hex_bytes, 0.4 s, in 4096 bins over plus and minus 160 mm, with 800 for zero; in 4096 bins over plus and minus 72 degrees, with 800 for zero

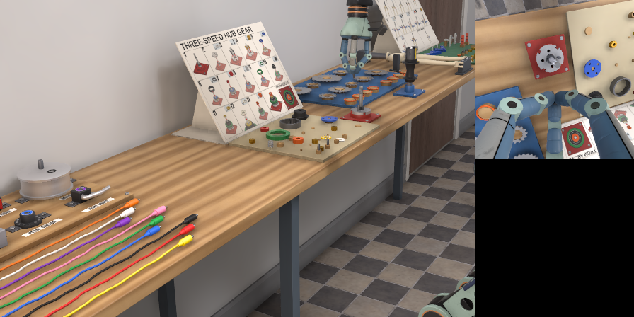R 324 411 1927, -10 98 -19, -96 -14 -23, 1, tips 0 -9 146, 7 4 146, -8 4 145. Base. Camera 551, -1 33 94, 100 4 0

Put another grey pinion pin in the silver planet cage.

8456AE92680F80F463FFF800800800800800800800800800800800800
